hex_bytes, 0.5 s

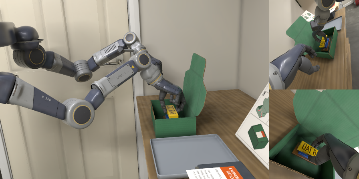R 130 360 956, 4 100 0, 100 -4 1, 30, tips 16 19 124, 24 63 126, 7 64 126, -10 43 56, -22 42 50. L 65 285 1129, 12 98 -14, -64 18 75, 34, tips 15 -22 124, 24 -72 125, 7 -71 125, -10 -40 67, -21 -39 59. Base. Camera 1247, -2 27 96, 100 6 0

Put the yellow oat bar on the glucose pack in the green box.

7F97F28DC8077FB7FDD6B7FA7CD81180382180D80C814802800800800800800800800800800800800800A59800800800800800800800800800800800800800800800800800800
